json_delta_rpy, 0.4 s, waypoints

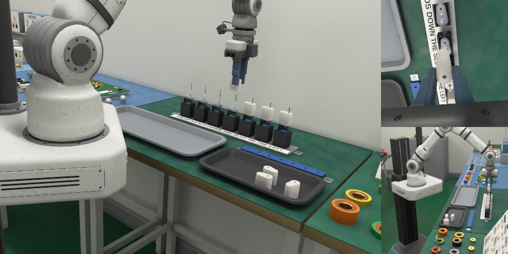R 550 307 973, 0 0 -100, 83 55 0, 21. Base. Camera 97 -739 1212, 27 90 -33, 96 -26 7

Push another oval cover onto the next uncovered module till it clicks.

{"arm": {"position": {"x": 0.6, "y": 4.3, "z": -3.5}, "rotation": {"roll": 0.1, "pitch": 0.1, "yaw": 2.6}, "grip": 0.13}}
